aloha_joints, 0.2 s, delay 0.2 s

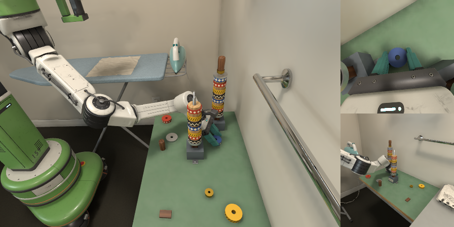R joints 42 60 -103 76 23 -58 -101, 1016 -79 20, 58 -21 -79, -34 -94 0, 49. Torso joints 386. Base. Camera 904 -669 640, -11 78 -62, 99 7 -9
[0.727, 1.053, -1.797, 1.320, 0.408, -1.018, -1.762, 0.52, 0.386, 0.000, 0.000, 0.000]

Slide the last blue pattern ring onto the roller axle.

[0.771, 1.113, -1.772, 1.455, 0.460, -1.106, -1.796, 0.41, 0.386, 0.000, 0.000, 0.000]
